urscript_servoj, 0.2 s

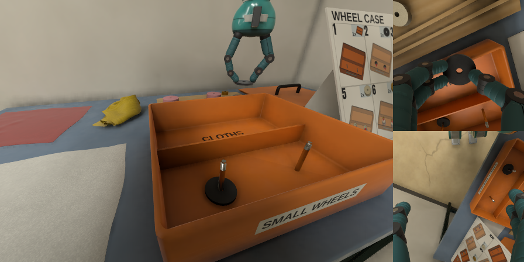R joints 112 52 -48 115 124 -110 8, 293 -83 343, 0 0 -100, 0 100 0, 126, tips 0 -75 146, 12 74 147, -12 74 147. L joints 91 61 -72 81 -85 91 -16, 543 258 131, 0 0 -100, 57 -82 0, 27, tips 0 22 145, 12 -22 146, -12 -22 147. Torso joints 478. Base. Head 45 30. Camera 172 64 196, 61 61 -50, 71 -71 0
servoj([1.9532, 0.9066, -0.8400, 1.9997, 2.1600, -1.9243, 0.1413]) # right
rq_move(0) # right
set_thumb([0.000, -0.075, 0.146]) # right
set_index([0.012, 0.074, 0.147]) # right
set_middle([-0.012, 0.074, 0.147]) # right
servoj([1.5922, 1.0600, -1.2604, 1.4113, -1.4777, 1.5804, -0.2721]) # left
rq_move(200) # left
set_thumb([0.000, 0.022, 0.145]) # left
set_index([0.012, -0.022, 0.146]) # left
set_middle([-0.012, -0.022, 0.147]) # left
set_torso([0.478])
set_base([0.000, 0.000, 0.0000])
set_head([0.7859, 0.5232])

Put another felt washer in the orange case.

servoj([1.5990, 1.0493, -1.2550, 1.5023, -1.4734, 1.5807, -0.1697]) # left
rq_move(230) # left
set_thumb([0.000, 0.014, 0.142]) # left
set_index([0.012, -0.016, 0.145]) # left
set_middle([-0.012, -0.015, 0.145]) # left
set_base([0.000, 0.000, -0.0002])
